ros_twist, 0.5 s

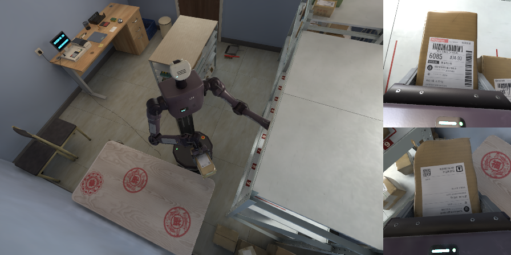R 478 -49 392, 58 -1 -81, -1 -100 0, 108. L 686 530 416, 44 38 -81, 65 -76 0, 97. Base. Camera 901 -206 1748, -47 13 -87, 40 91 -8

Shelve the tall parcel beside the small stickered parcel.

right_twist: {linear: {x: 0.001, y: 0.001, z: 0.000}, angular: {x: 0.00, y: 0.00, z: 0.00}}
right_gripper: {position: 0.098}
left_twist: {linear: {x: 0.000, y: 0.000, z: 0.000}, angular: {x: 0.00, y: 0.00, z: 0.00}}
left_gripper: {position: 0.108}
cmd_vel: {linear: {x: 0.000, y: 0.000}, angular: {z: 0.000}}
